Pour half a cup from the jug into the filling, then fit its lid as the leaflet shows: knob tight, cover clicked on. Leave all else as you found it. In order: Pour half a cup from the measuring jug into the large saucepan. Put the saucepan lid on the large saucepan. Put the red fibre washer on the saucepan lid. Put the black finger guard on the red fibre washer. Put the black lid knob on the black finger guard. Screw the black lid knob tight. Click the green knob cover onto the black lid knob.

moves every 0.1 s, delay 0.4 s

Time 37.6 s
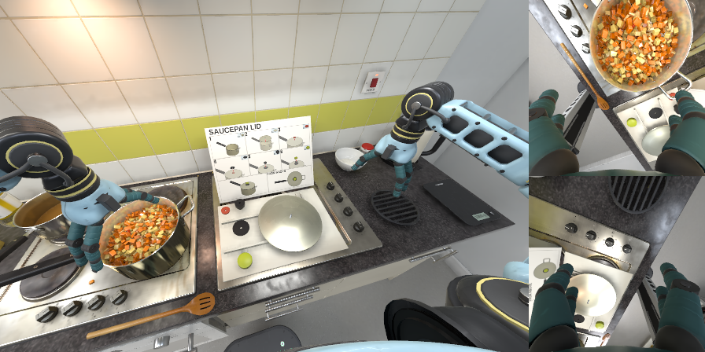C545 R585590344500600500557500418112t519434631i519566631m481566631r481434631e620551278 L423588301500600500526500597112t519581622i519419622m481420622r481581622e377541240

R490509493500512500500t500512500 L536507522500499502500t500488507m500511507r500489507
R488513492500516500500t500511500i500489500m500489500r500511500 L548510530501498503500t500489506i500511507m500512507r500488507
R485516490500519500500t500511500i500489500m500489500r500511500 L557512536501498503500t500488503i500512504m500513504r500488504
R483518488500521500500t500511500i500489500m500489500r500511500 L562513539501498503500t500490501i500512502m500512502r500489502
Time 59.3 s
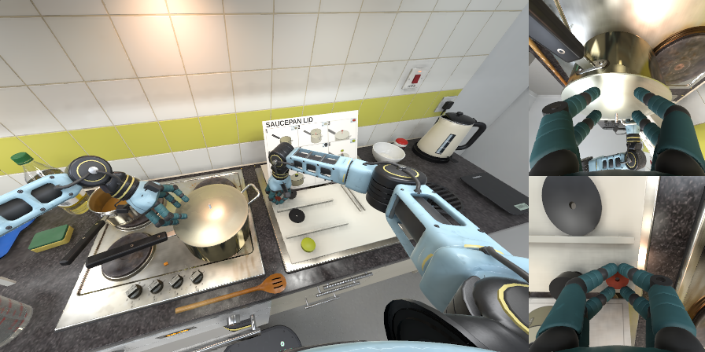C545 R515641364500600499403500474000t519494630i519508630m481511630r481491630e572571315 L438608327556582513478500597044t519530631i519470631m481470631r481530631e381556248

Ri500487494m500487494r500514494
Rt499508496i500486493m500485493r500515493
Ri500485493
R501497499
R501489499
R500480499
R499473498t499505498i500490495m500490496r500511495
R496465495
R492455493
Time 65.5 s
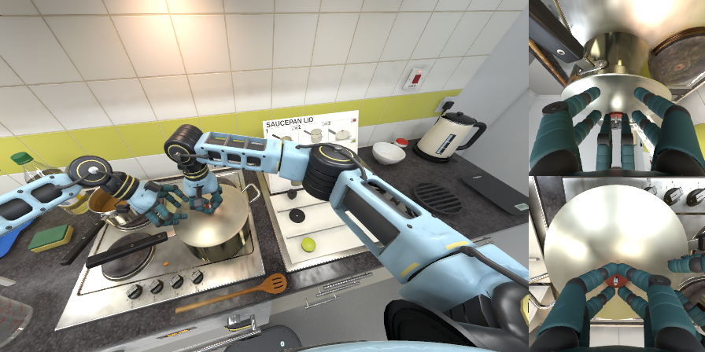C545 R459608331501600500403501475000t520495630i519507630m481508630r481490631e534558315 L438608327556582513478500597044t519530631i519470631m481470631r481530631e381556248

Rt499462502i500537502m500536502r500466501
R502499499t499466501i500538501m500536501r500465501
Rt500479498i500525499
hold
hold
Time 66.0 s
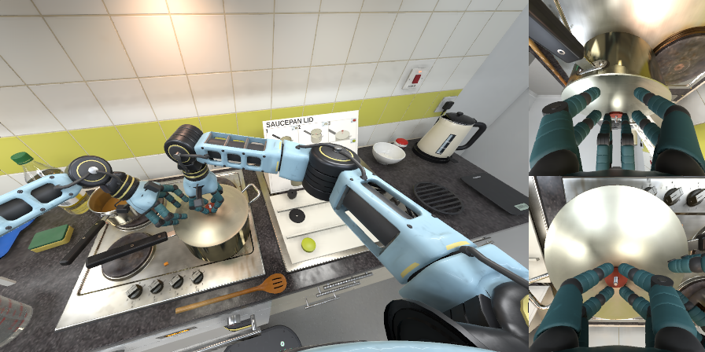C545 R459608331501600500403501475017t519482632i519515631m481516631r481483631e534558315 L438608327556582513478500597044t519530631i519470631m481470631r481530631e381556248

Rt500499500
hold
R501498499
R502489499
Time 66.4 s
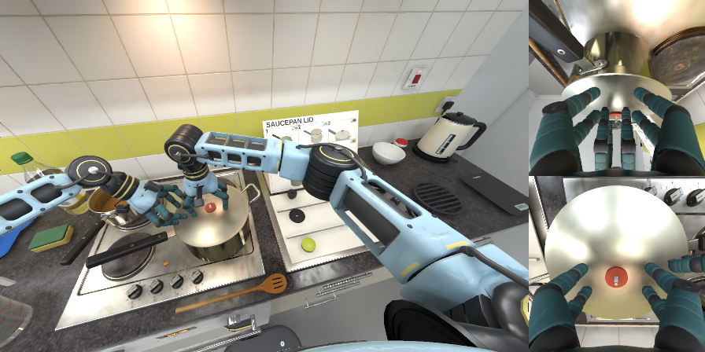C545 R459608331501600500403501475076t519454631i519546632m481546631r481454632e534558315 L438608327556582513478500597044t519530631i519470631m481470631r481530631e381556248

R503477499
R517469502501499500500
R534468505501498500500
R555477509500497500500
R570489512500497501500
R580499514499497500500
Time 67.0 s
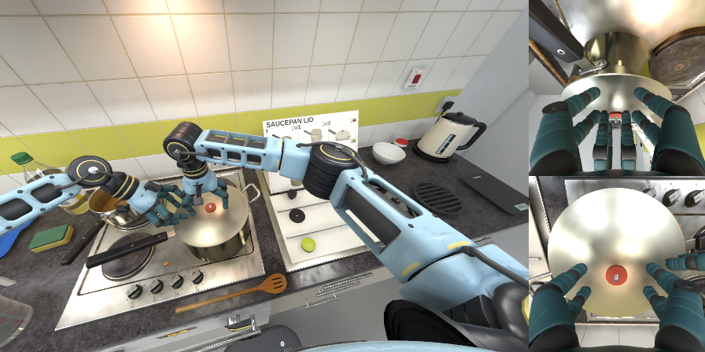C545 R459605331501600500403501475077t519453631i519547631m481546631r481454631e534557315 L438608327556582513478500597044t519530631i519470631m481470631r481530631e381556248

R583503514499497500500
R583505514499497499500
R582507513499497499500
R580515513499497499500
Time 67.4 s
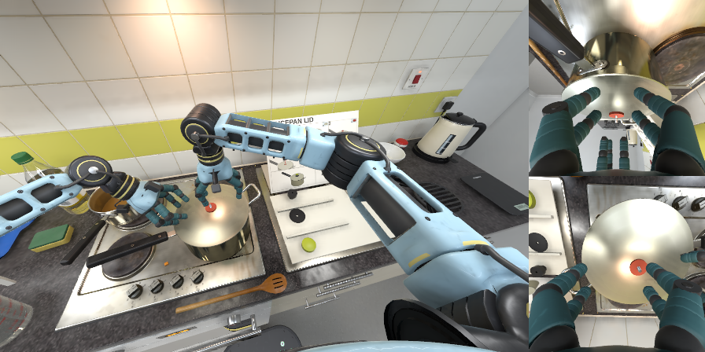C545 R473597334500600501404500472077t519453631i519547631m481547631r481454631e548554319 L438608327556582513478500597044t519530631i519470631m481470631r481530631e381556248

R577525512
R569540511500500499500
R560553510500503499500
R547560507500504499500
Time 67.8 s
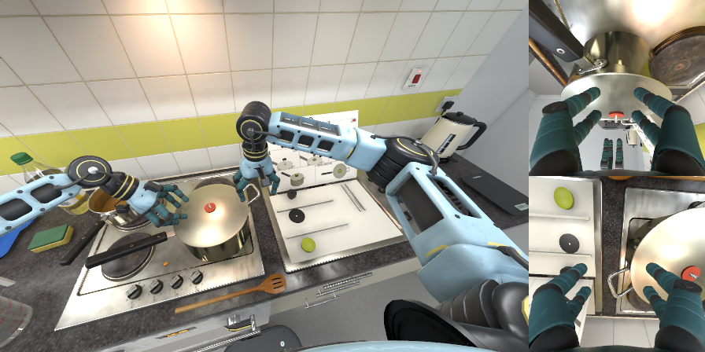C545 R499599339499600501405499469077t519453631i519547631m481547631r481454631e572556318 L438608327556582513478500597044t519530631i519470631m481470631r481530631e380556248

R536562505500505499500
R526553503500504499500
R518540501
R511524500501502500500
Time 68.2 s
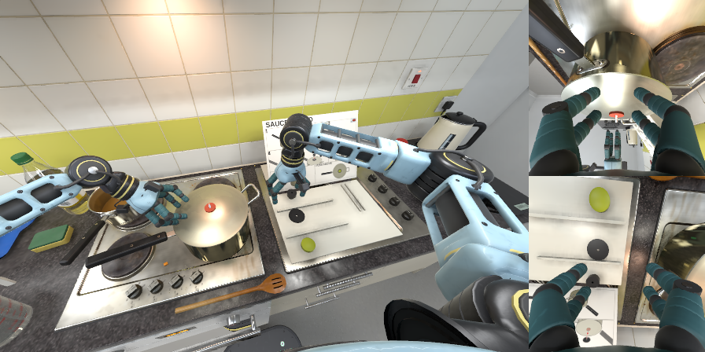C545 R521609343499600500405499468077t519453631i519547631m481547631r481454631e591560310 L438608327556582513478500597044t519530631i519470631m481470631r481530631e380556248

hold
hold
hold
hold
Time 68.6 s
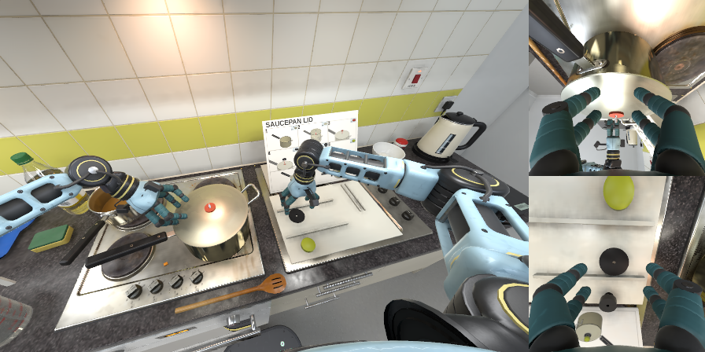C545 R531628345500600500404500473077t519453631i519547631m481547631r481454631e597565305 L438608327556582513478500597044t519530631i519470631m481470631r481530631e380556248

hold
hold
R499500499
hold
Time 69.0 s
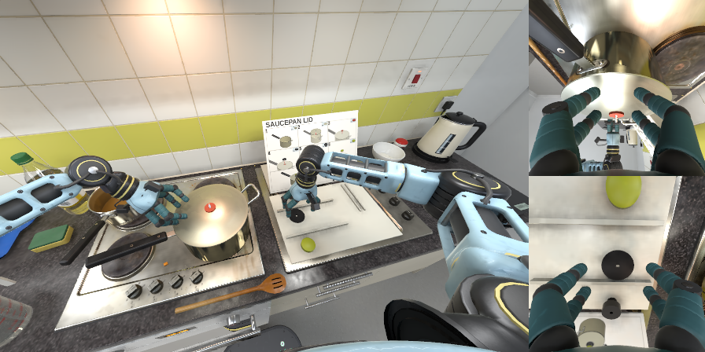C545 R533631345500600501404500474077t519453631i519547631m481547631r481454631e597566304 L438608327556582513478500597044t519530631i519470631m481470631r481530631e380556248

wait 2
R500509499499500500500t500504500i500496500m500495500r500504500
R499518498t500505500
R499523498i500496500m500495500r500504500
R499522498t500505500i500496500m500495500r500504500
R500518499t500505500i500496500m500495500r500504500
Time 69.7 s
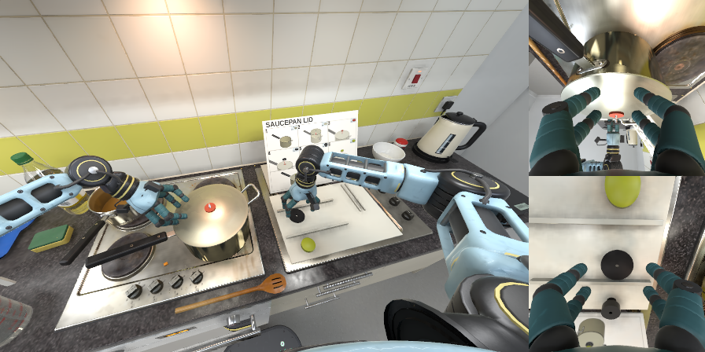C545 R532631345500600501404500474077t519453631i519547631m481547631r481454631e597566304 L438608327556582513478500597044t519530631i519470631m481470631r481530631e380556248

R500515499t500505500i500496500m500495500r500504500
R501510499t500505500i500496500m500495500r500504500
Rt500505500i500496500m500495500r500504500
Rt500505500i500495500m500495500r500505500
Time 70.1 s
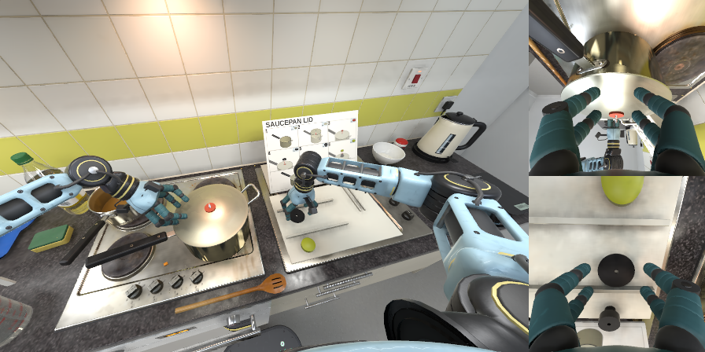C545 R532637345500600499404500474068t519458631i519543631m481541631r481458631e596568305 L438608327556582513478500597044t519530631i519470631m481470631r481530631e380556248

Rt500505500i500495500m500495500r500505500
R500499499t500505500i500495500m500495500r500505500
Rt500505500i500495500m500495500r500505500
Rt500505500i500495500m500495500r500505500
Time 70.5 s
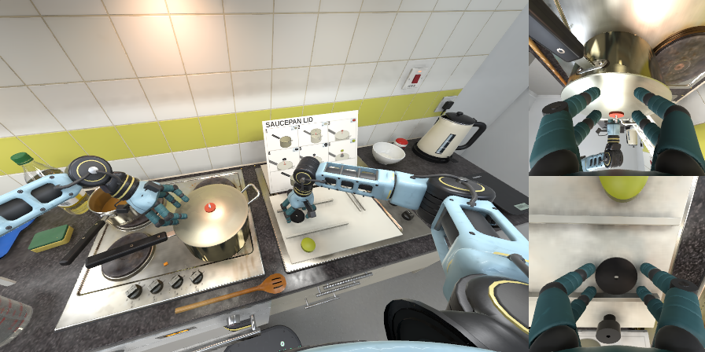C545 R532641345500600500403500474057t519465631i519538631m481536631r481462631e595570304 L438608327556582513478500597044t519530631i519470631m481470631r481530631e380556248

Rt500501500i500495500m500495500r500506500
Ri500494500m500500499r500506500
Ri500494500m500501500r500506500
Rt500503499i500496499m500496499r500504499
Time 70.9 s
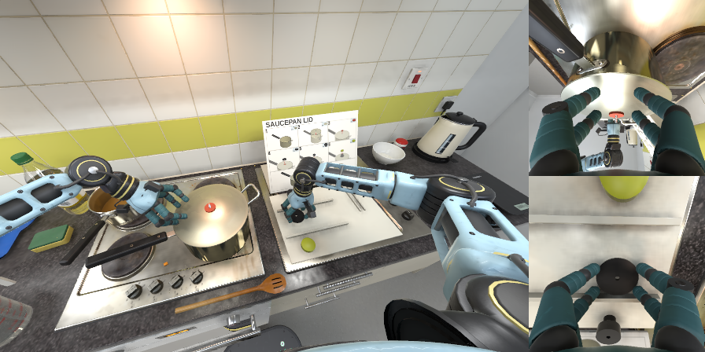C545 R532641345500600500404500474046t519471631i519533631m481530631r481467631e595570304 L438608327556582513478500597044t519530631i519470631m481470631r481530631e380556248

Rt500508498i500491497m500489498r500510497
Rt500508498i500490497m500488498r500511497
Rt500507498i500489497m500488497r500511497
Rt500508498i500488497m500488497r500512497
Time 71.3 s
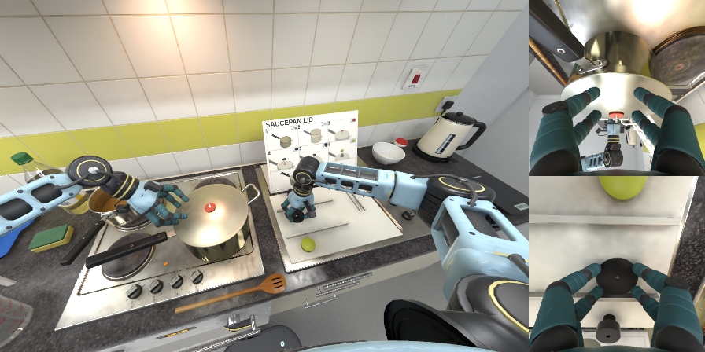C545 R532641345500600500404500474040t519472631i519528632m481529631r481473632e595570305 L438608327556582513478500597044t519530631i519470631m481470631r481530631e380556248

Ri500487496m500486496r500513496
Rt500509498i500486496m500485496r500514496
Rt500510498i500484496m500484496r500516496
Rt500511497i500483495m500482495r500517495
Rt499512497i500482494m500481494r500518494
R500497499
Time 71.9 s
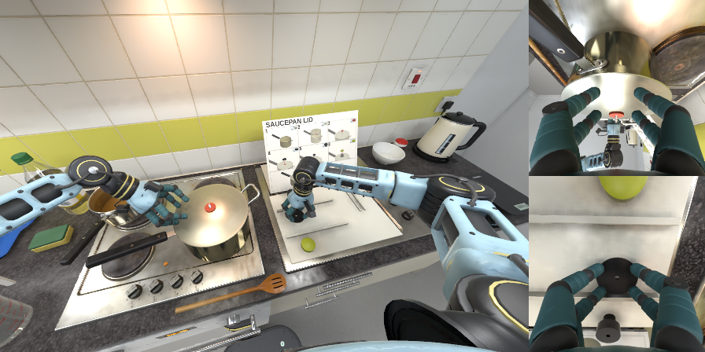C545 R532641345500600500404500474033t519476630i519525631m481525631r481476631e595570305 L438608327556582513478500597044t519530631i519470631m481470631r481530631e380556248

R500489499
R500480499
R499474498
R496467498500501499500
R491458497e496485507
R486447497
R480436496
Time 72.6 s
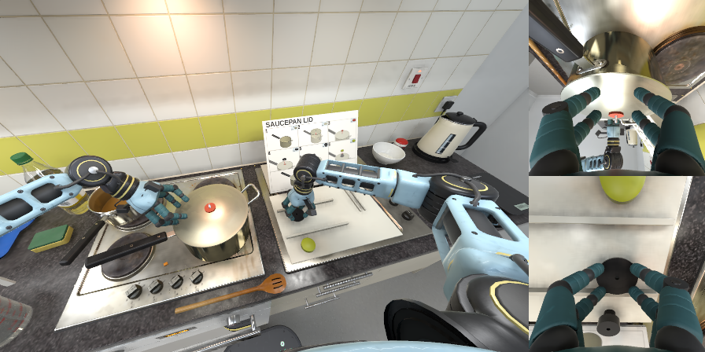C545 R532637345500600500404500474033t519476630i519525631m481525631r481476631e596569304 L438608327556582513478500597044t519530631i519470631m481470631r481530631e380556248

R473432494
R462432491
R451442489
R439455487
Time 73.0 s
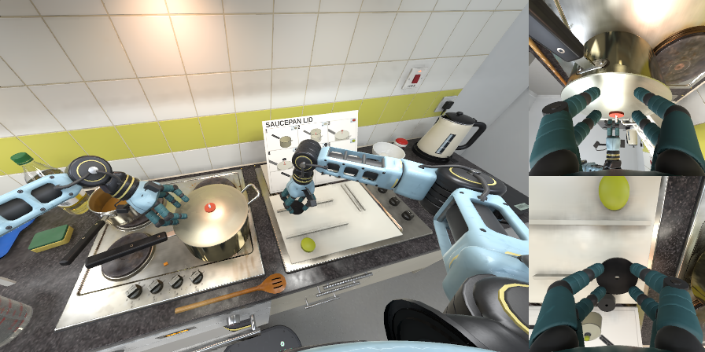C545 R529623344500600500403500475033t519476630i519525631m481525631r481476631e596565306 L438608327556582513478500597044t519530631i519470631m481470631r481530631e380556248

R430471486
R424484485
R423493484
R423499483
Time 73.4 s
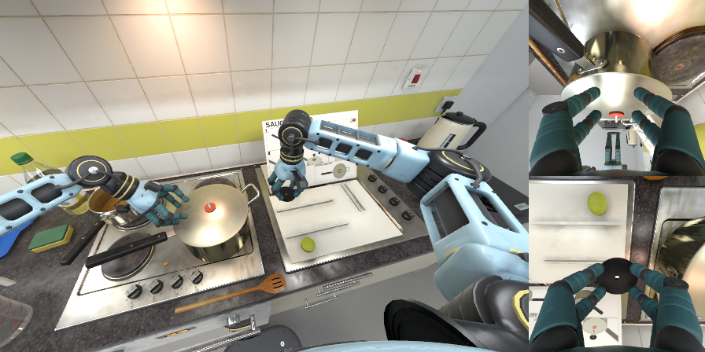C545 R516603342500600500403500475033t519476630i519525631m481525631r481476631e588559312 L438608327556582513478500597044t519530631i519470631m481470631r481530631e380556248

R429502484
R437504486
R445506488
R450508489
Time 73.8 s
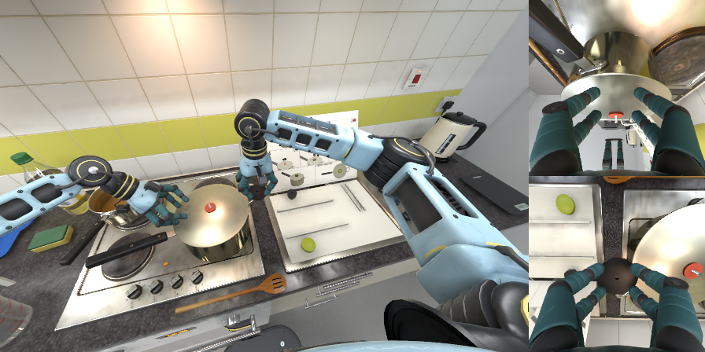C545 R493597338501600499403501475033t519476630i519525631m481525631r481476631e568556318 L438608327556582513478500597044t519530631i519470631m481470631r481530631e381556248

R456509491
R464508492
R475506494
R486503496
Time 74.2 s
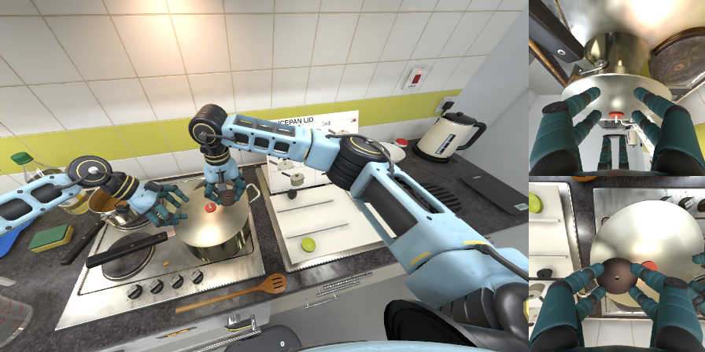C545 R472599333502600499403501475033t519476630i519525631m481525631r481476631e547556319 L438608327556582513478500597044t519530631i519470631m481470631r481530631e381556248

hold
hold
R502500500
hold
